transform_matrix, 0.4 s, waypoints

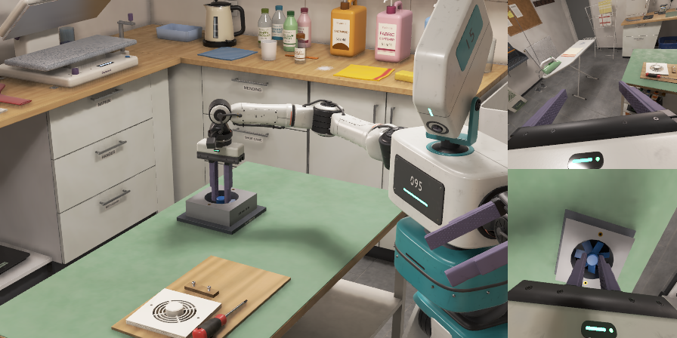R 384 -653 62, 1 0 -100, 72 -69 1, 28. L 401 494 425, 85 -26 -46, -34 -94 -9, 128. Base. Camera 1040 1418 993, -32 -88 -36, -94 35 -1
right matrix: 0.693 0.721 0.009 0.384 0.721 -0.693 -0.001 -0.653 0.005 0.007 -1.000 0.062; gripper: 0.028
left matrix: 0.410 -0.339 0.847 0.401 -0.230 -0.937 -0.263 0.494 0.882 -0.087 -0.462 0.425; gripper: 0.128
base: 0.000 0.000 0.000

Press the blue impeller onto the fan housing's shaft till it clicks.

right matrix: 0.692 0.722 0.000 0.384 0.722 -0.692 0.001 -0.653 0.000 -0.001 -1.000 0.034; gripper: 0.018
left matrix: 0.409 -0.339 0.847 0.399 -0.229 -0.937 -0.264 0.497 0.883 -0.087 -0.461 0.422
